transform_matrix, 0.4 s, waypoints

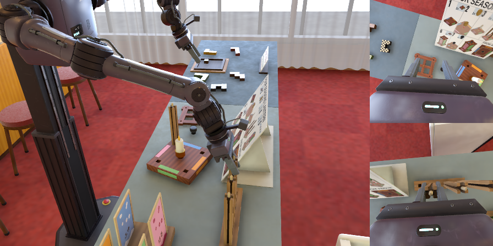R 723 -229 1003, 41 2 -91, 6 -100 0, 23. L 474 322 1134, 48 12 -87, 24 -97 0, 58. Base. Camera 828 -1044 1694, -25 80 -54, 96 27 -6
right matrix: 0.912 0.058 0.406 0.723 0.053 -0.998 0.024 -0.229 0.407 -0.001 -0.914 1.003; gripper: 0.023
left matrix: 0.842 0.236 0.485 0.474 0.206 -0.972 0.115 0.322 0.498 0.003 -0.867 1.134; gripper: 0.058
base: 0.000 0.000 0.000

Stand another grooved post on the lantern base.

right matrix: 0.914 0.003 0.406 0.682 -0.001 -1.000 0.008 -0.205 0.406 -0.008 -0.914 1.057; gripper: 0.000
left matrix: 0.842 0.236 0.485 0.474 0.206 -0.972 0.116 0.322 0.499 0.002 -0.867 1.134
